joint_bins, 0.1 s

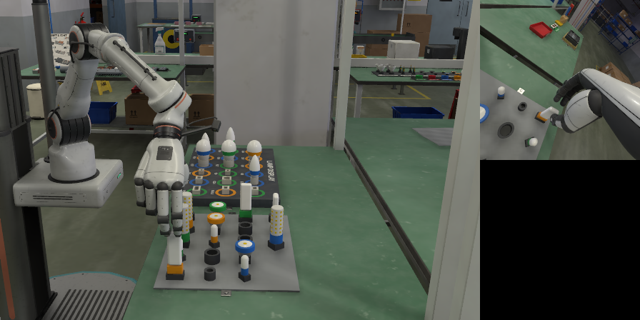R joints 46 29 82 -49 54 48, 499 -570 144, 0 0 -100, 1 -100 0, 33, tips 21 39 177, 34 93 178, 9 93 178, -14 57 94, -30 56 84. Torso joints 418. Base. Camera 678 -1632 662, -3 95 -32, 100 3 1

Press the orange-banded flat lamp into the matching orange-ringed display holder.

128 128 128 128 128 128 62 128 128 128 128 128 128 128 128 128 128 128 128 128 128 128 128 128 128 128
